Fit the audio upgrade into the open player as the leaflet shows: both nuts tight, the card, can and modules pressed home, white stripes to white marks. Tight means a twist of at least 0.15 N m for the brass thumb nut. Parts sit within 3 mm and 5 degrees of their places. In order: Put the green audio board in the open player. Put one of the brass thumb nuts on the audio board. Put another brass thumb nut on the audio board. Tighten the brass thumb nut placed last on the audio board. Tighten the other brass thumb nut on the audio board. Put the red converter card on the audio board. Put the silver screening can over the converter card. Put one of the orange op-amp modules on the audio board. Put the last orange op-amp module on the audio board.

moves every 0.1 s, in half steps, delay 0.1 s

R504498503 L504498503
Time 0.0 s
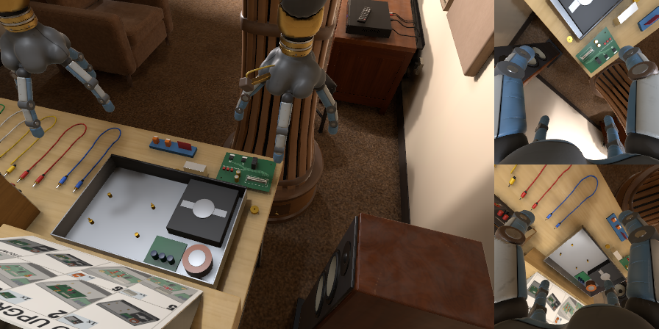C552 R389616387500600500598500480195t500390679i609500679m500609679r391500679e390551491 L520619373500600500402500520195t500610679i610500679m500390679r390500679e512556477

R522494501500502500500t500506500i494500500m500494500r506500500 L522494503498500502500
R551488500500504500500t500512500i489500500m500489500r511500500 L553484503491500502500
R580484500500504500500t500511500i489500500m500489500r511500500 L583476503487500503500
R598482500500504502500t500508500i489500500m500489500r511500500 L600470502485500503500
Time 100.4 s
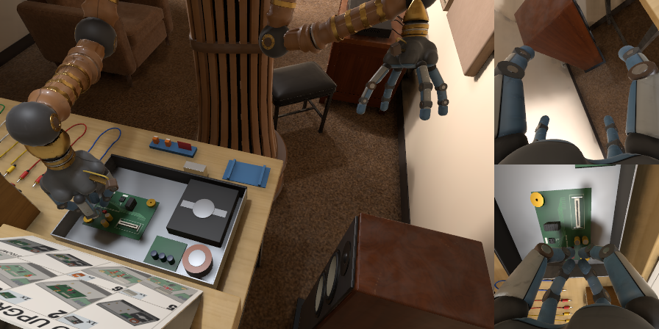C552 R405666345500600499415500448015t500482677i517500677m500517677r483500676e392610448 L603633401499582442400500501195t500610679i610500679m500390679r390500679e521626478

R582500527502452500500t500501499i498500499m500498499r502500499
R580502527502454500500t500506497i491500495m500491495r509500495
R577506524500454498500t500498502i503500502m500503502r497500502e511504498
R565516522500462498500t500495503e508502500
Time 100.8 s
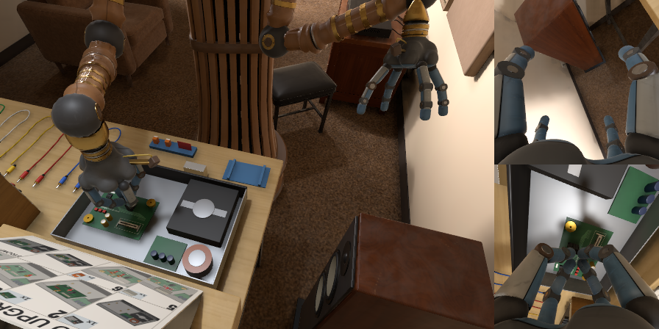C552 R423666350500600500439500421006t500486675i512500674m500512675r488500674e396612450 L603633401499582442400500501195t500610679i610500679m500390679r390500679e521626478

R544524515500478500500i507500504
R525522509500490498500m500503501
R509512506500496498500
hold
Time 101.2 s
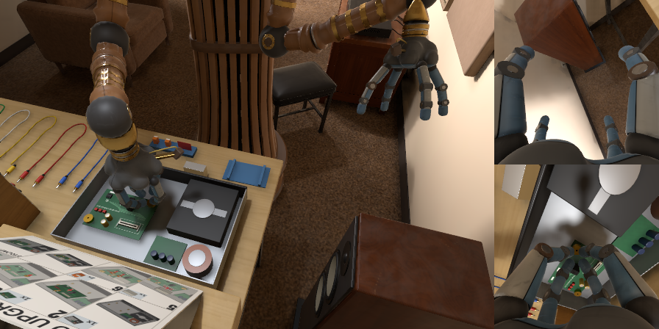C552 R432671353500600500452500412020t500480679i520500679m500519679r481500679e397613451 L603633401499582442400500501195t500610679i610500679m500390679r390500679e521626478

hold
hold
hold
Rt500503500i497500500m500497500r503500500
Rt500505500i495500500m500495500r505500500
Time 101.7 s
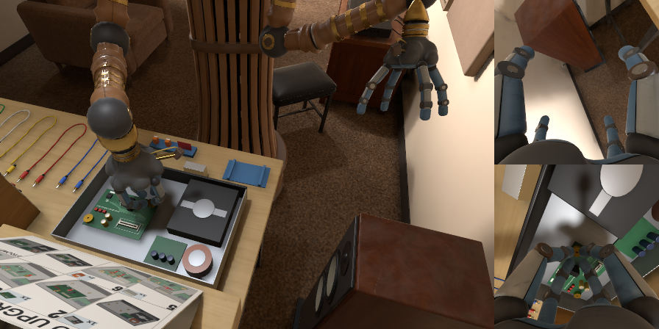C552 R432671353500600500452500412020t500480679i520500679m500520679r481500679e397613451 L603633401499582442400500501195t500610679i610500679m500390679r390500679e521626478

Rt500503500i497500500m500497500r503500500
Rt500507496i489500494m500489494r511500494
Rt500502500i498500500m500498500r502500500
R502500500t500505498i492500496m500492496r508500496
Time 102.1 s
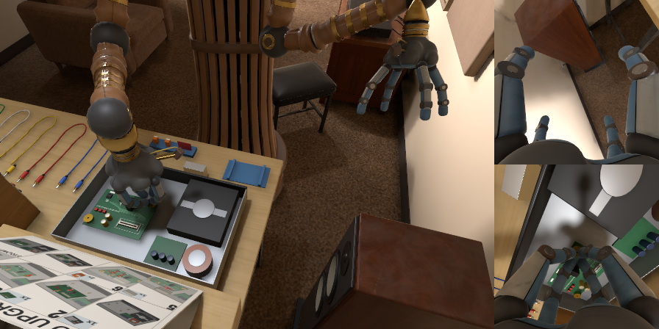C552 R432671353500600500452500412006t500487677i512500677m500512677r488500677e397613451 L603633401499582442400500501195t500610679i610500679m500390679r390500679e521626478

R502502498500494500500t500505498i492500496m500492496r508500496
R500502500500456500500t500499501i502500501m500502501r498500501
R500500502500418500500
R500498502500400500500e466482485
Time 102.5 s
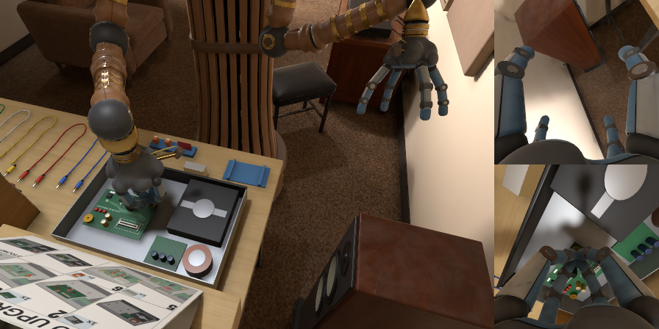C552 R432671353500600500473500404007t500487678i513500678m500513678r487500678e395612450 L603633401499582442400500501195t500610679i610500679m500390679r390500679e521626478

R500496502500396500500
R500496502500396500500
R500498502500394498500e465472482
R500500502500392498500
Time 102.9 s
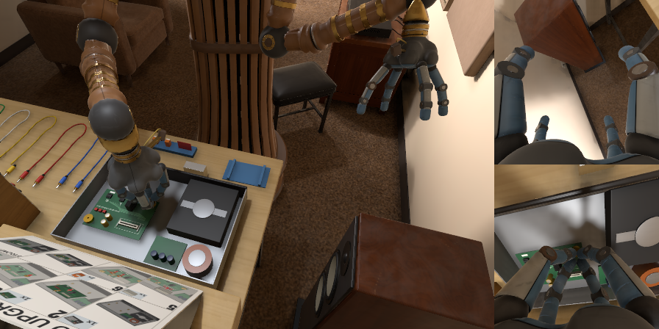C552 R432671353500600500550500413009t500486679i514500679m500514678r486500678e388608447 L603633401499582442400500501195t500610679i610500679m500390679r390500679e521626478

R498498502500392500500
R500498502500392500500e464468476
R502496502500392498500
R500496502500394498500
